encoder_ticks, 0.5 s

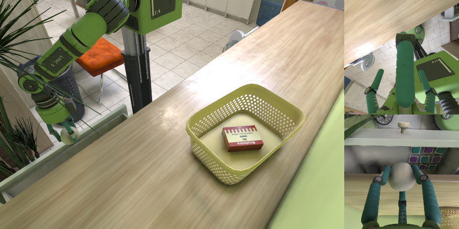R joints 109 31 113 97 85 62 21, 247 -607 939, 17 1 -99, -54 83 -9, 54. L joints 154 23 -111 91 -32 99 -118, 345 75 1343, 0 0 -100, 0 -100 0, 102. Torso joints 789. Camera 807 -702 1533, -45 51 -73, 74 67 2
3288,2403,3338,3156,3011,2748,2288,54,3805,2312,790,3085,1679,3179,701,102,789

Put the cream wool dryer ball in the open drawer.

3277,2426,3345,3141,3021,2743,2314,51,3805,2311,790,3084,1679,3179,701,102,789
